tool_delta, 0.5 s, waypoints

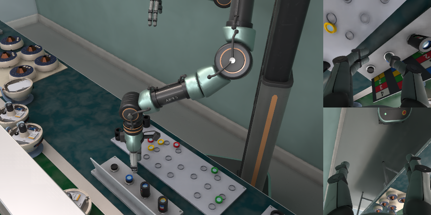R -20 627 1511, 0 100 0, -23 0 -97, 126, tips 0 -75 146, 12 74 147, -12 74 147. L -83 842 796, 0 100 0, 2 0 -100, 36, tips 0 27 145, 12 -26 147, -12 -26 147. Base. Camera 893, 0 61 79, 100 -1 0

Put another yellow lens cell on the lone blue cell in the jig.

R500499500500500500500 L549392517500500501499t500500500i500500500m500500500 B500500500
